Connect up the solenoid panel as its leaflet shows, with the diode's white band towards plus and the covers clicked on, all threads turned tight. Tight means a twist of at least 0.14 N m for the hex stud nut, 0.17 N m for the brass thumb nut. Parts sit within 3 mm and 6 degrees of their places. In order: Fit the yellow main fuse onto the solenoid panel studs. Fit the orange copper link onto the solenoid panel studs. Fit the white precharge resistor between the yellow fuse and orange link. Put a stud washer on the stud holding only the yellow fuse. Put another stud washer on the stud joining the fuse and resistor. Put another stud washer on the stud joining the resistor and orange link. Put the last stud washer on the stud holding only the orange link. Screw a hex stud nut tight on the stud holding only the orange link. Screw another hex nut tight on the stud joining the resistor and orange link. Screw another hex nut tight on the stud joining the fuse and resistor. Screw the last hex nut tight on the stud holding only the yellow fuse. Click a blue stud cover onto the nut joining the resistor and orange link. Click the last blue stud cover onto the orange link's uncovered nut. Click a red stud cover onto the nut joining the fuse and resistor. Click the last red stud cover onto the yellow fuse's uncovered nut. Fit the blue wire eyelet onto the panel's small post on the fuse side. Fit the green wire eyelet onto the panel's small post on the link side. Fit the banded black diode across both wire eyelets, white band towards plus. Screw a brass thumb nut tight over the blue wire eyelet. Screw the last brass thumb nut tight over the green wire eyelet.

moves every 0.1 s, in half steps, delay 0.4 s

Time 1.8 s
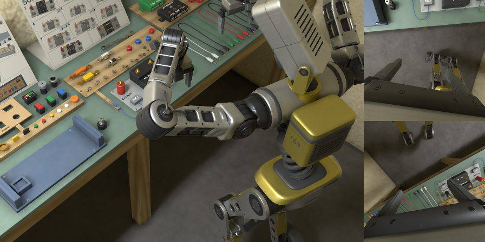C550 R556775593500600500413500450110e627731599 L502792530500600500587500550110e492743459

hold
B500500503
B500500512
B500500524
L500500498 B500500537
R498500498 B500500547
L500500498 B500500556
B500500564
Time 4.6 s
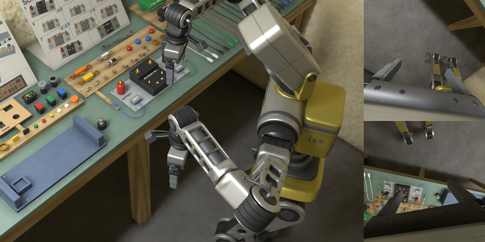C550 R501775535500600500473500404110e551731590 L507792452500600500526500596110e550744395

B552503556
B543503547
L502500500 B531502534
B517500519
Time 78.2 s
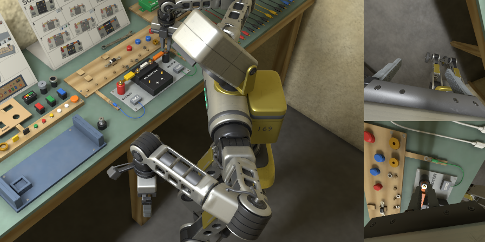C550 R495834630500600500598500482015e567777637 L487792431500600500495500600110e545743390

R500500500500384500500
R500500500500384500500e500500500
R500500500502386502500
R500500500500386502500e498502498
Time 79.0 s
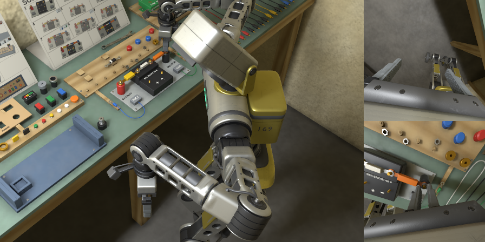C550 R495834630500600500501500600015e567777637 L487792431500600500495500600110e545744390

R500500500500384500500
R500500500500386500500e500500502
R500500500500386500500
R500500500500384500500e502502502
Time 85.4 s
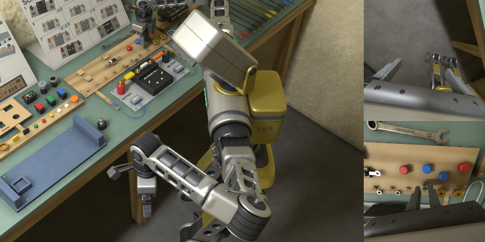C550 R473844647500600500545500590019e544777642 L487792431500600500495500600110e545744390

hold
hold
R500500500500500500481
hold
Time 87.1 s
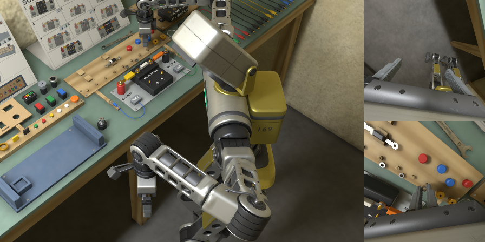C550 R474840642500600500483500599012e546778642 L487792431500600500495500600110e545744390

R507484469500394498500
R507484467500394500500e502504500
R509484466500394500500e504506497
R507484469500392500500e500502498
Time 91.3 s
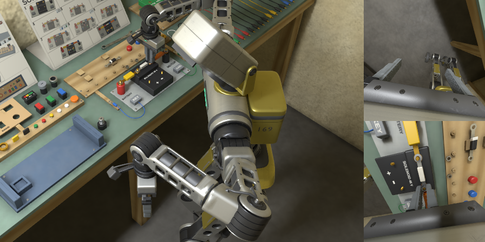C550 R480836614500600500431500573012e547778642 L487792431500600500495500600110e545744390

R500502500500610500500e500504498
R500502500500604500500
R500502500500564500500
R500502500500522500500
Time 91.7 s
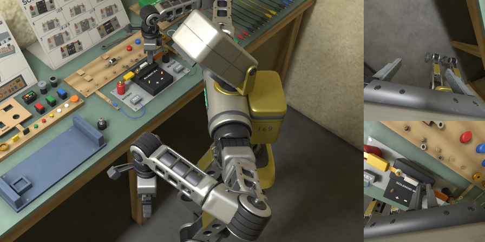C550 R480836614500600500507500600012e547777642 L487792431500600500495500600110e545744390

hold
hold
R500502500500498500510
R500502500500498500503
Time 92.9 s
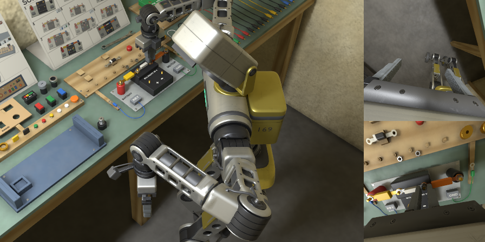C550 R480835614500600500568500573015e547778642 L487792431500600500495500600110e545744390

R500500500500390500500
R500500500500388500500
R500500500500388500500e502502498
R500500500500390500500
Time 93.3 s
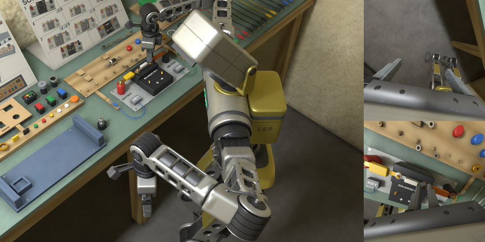C550 R480834614500600500501500600015e547778642 L487792431500600500495500600110e545744390

R500500500500390500500
R500500500500390500500
R500500500500390500500e502504500 Le500500498
R500500500500390500500
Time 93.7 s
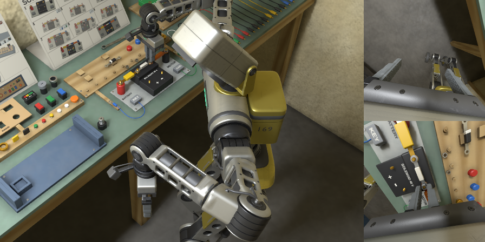C550 R480834614500600500426500568015e546777642 L487792431500600500495500600110e545744390

R500500500500388500500
R500502500500388500500
R500500500500390500500
R500500500500390500500e502504498
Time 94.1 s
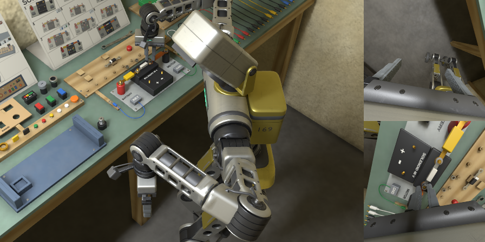C550 R480834614500600500400500491015e547778642 L487792431500600500495500600110e545744390

R500500500500390500500 Le503494504
R500500500500390500500
R500500500500398500500
R500508500500436500500
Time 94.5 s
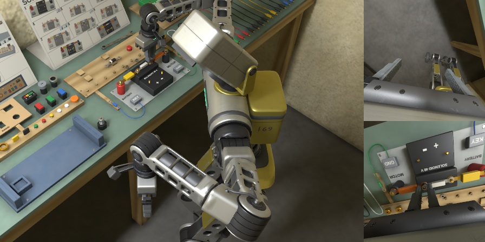C550 R480834614500600500440500420015e547777642 L487792431500600500495500600110e545744390

R500512500500476500500e502508500 Le498500500
hold
R500502500
hold
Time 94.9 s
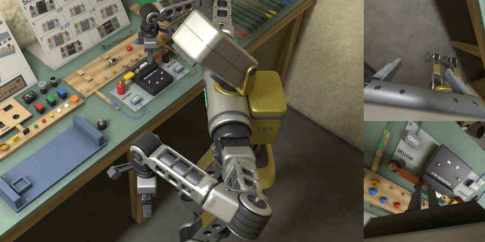C550 R480834614500600500517500401015e547777642 L487792431500600500495500600110e546743390

hold
R500500500500504500485
R500500500500514500500
R500500500500552500500
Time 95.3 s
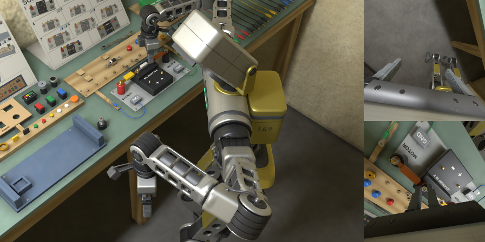C550 R480836614500600500527500404015e547778642 L487792431500600500495500600110e545743390

R500500500500594500500
R500500500500612500500
R500500500500614500500
R500500500500614500500
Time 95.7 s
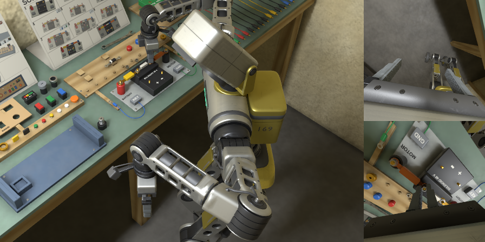C550 R480836614500600500518500402012e547778642 L487792431500600500495500600110e546743390

R500500502500614500500e500504498
R500500502500614500500
R500500502500616500500
R500500502500616500500
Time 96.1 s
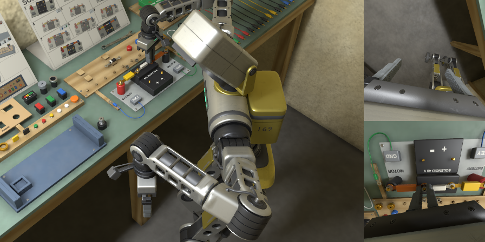C550 R480836614500600500439500420012e547777642 L487792431500600500495500600110e546743390

R500500502500614500500e500504500 Le500500498
R500500502500614500500
R500500502498616500500
R500500502500616500500
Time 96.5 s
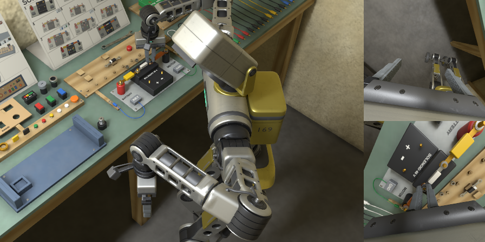C550 R480836613500600500400500495012e547777642 L487792431500600500495500600110e546744390

R500500502500614500500
R500500502500614500500e500506500 Le500498500
R500500502500616498500
R500500500500614498500
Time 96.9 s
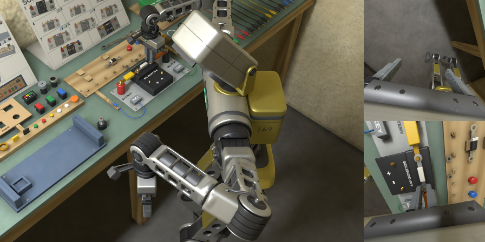C550 R480836614500600500432500573012e547778642 L487792431500600500495500600110e545744390

R500500500500614500500
R500500500500616500500
R502500500500616500500e502502498
R500500500500614500500
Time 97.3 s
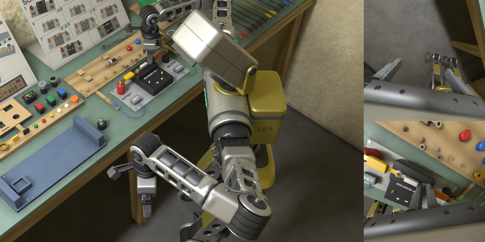C550 R480836614500600500511500599012e547778642 L487792431500600500495500600110e545743390

R500500500498614498500
R500500500498614500500
R500500500500606500500e502506500 Le500498500
R500500500500566500500
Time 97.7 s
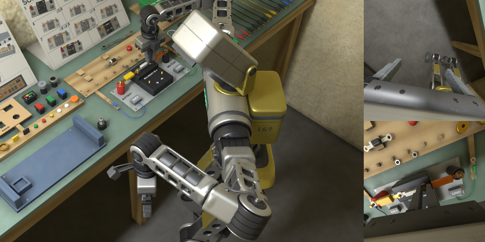C550 R480836614500600500583500555012e547778642 L487792431500600500495500600110e545744390

R500500500500524500500
hold
hold
R500500500500500500510
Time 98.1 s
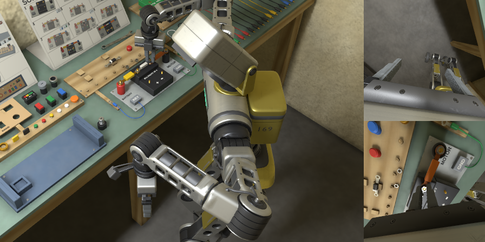C550 R480836614500600500598500480012e547778642 L487792431500600500495500600110e546743390

R500500500500500500503
R500498500
R500492500
R500488500500492500500
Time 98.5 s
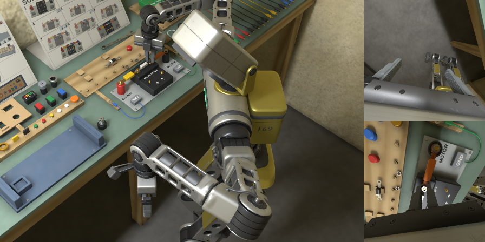C550 R480836614500600500597500475015e547778642 L487792431500600500495500600110e546743390

R500490500500452500500
R500496500500408500500
R500500500500388500500
R500500500500384500500
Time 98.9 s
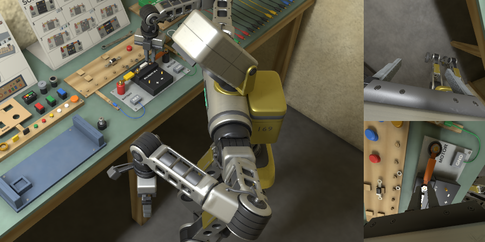C550 R480835614500600500597500476015e547778642 L487792431500600500495500600110e546743390

R500500500500384500500e500502498
R500500500500386500500
R500500500500386502500
R500500500500384502500
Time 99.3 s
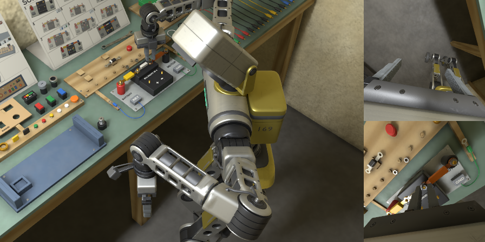C550 R480834614500600500591500542015e547778642 L487792431500600500495500600110e546743390

R500500500500384500500e500506500 Le500498500
R500500500500384500500
R498500500500386502500
R500500500500386500500
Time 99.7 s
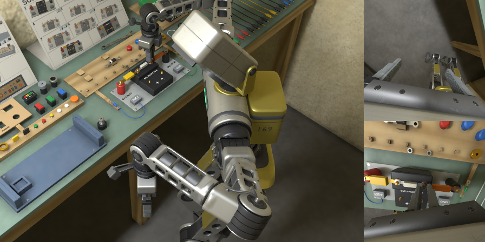C550 R480834614500600500526500596015e547777642 L487792431500600500495500600110e546744390

R500500500500384500500
R500500500500384500500
R502500500500386500500e502504498
R500500500500386502500
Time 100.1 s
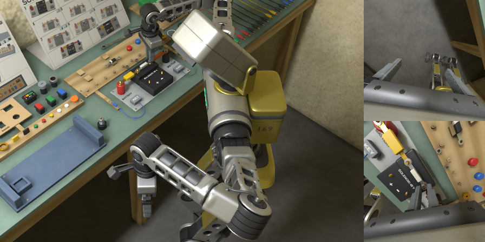C550 R480834614500600500443500582015e547778642 L487792431500600500495500600110e546743390

R500500500500384502500
R500500500500384500500
R500500500500384500500e498504500 Le500500498
R500500500502384500500
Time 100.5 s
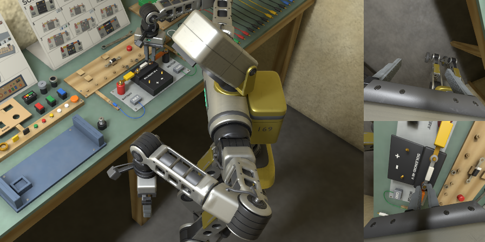C550 R480834614500600500400500509015e547778642 L487792431500600500495500600110e546743390

R500500500502386502500
R500502500500386500500
R500500500500384500500
R500500500500392500500e500502498
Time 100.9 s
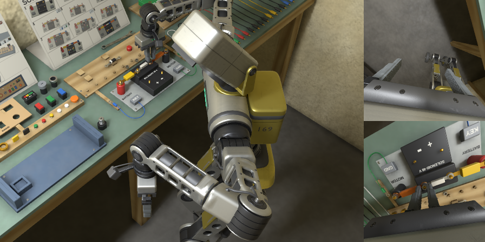C550 R480834614500600500429500429015e547778642 L487792431500600500495500600110e546744390

R500506500500434500500
R500514500500476500500
hold
hold
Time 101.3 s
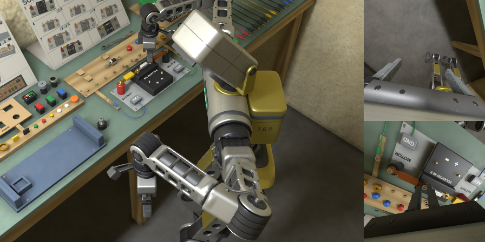C550 R480834614500600500508500400015e547777642 L487792431500600500495500600110e545744390

R500500500
hold
R500500500500502500485
R500500500500504500500
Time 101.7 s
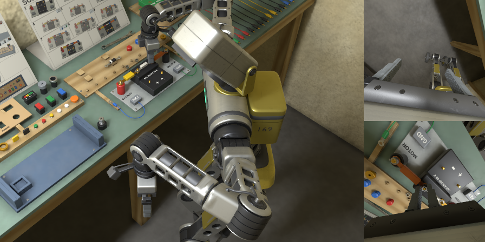C550 R480836614500600500527500404015e547778642 L487792431500600500495500600110e546744390

R500500500500514500500
R500500500500552500500
R500500500500592500500
R500500500500612500500e500504500 Le500500498
R500500500500614500500
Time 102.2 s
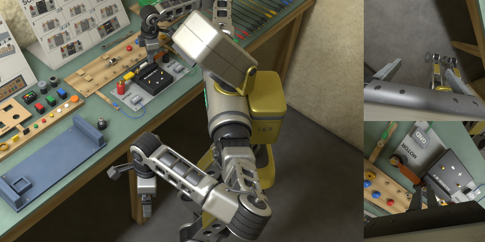C550 R480836614500600500525500403012e547778642 L487792431500600500495500600110e546744390

R500500500500614500500
R500500500500614498500
R500500502498614498500
R500500502498616500500e502504498
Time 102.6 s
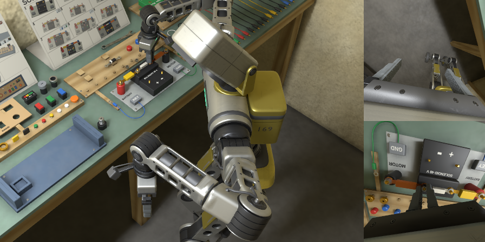C550 R480836614500600500458500409012e547778642 L487792431500600500495500600110e545744390

R500500500500616500500
R500500500500614500500
R500500500500614500500
R500500500500616500500e500504500 Le500500498
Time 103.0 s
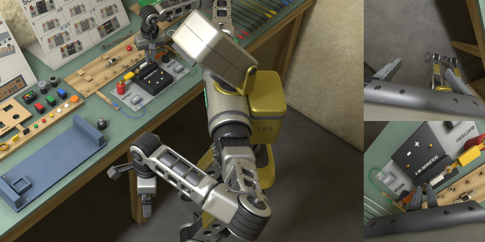C550 R480836614500600500404500473012e546777642 L487792431500600500495500600110e545744390

R500500500500614500500
R500500500500614500500
R500500500500614498500
R500500500500614498500
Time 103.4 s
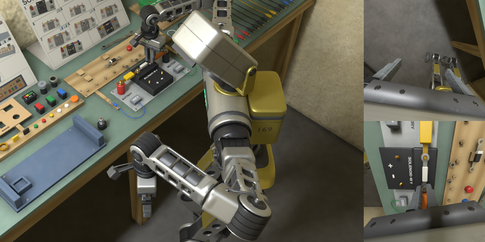C550 R480836614500600500417500556012e547777642 L487792431500600500495500600110e545744390

R500500500500616500500e502506500
R500500500500616500500
R500500500500614500500
R500500500500614500500
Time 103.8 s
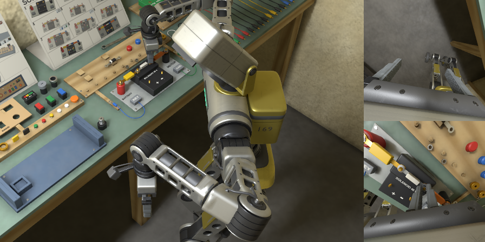C550 R480836614500600500489500599012e546777642 L487792431500600500495500600110e545744390

R500500500498614500500
R500500500498614500500e502504500 Le500500498
R500500500500616500500
R500500500500608500500
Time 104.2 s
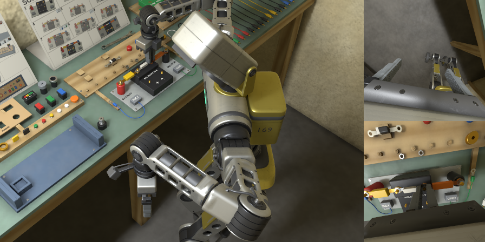C550 R480836614500600500569500572012e546778642 L487792431500600500495500600110e545744390

R500500500500566500500
R500500500500524500500
hold
hold
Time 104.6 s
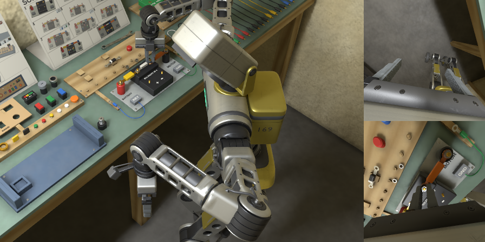C550 R480836614500600500600500495012e547778642 L487792431500600500495500600110e545744390

R500500500500498500510
R500500500500498500503
hold
R500492500
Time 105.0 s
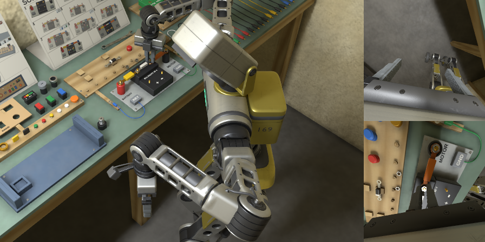C550 R480836614500600500597500475012e547778642 L487792431500600500495500600110e545744390

R500486500500492500500
R500488500500452500500
R500496500500410500500
R500500500500390500500e500506500 Le500500498
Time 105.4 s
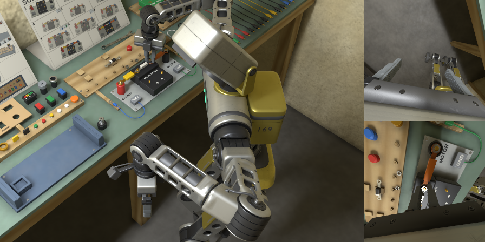C550 R480836614500600500597500476015e547778642 L487792431500600500495500600110e545744390

R500500500500384500500
R500500500500384500500
R500500500500384500500
R500500500500386502500
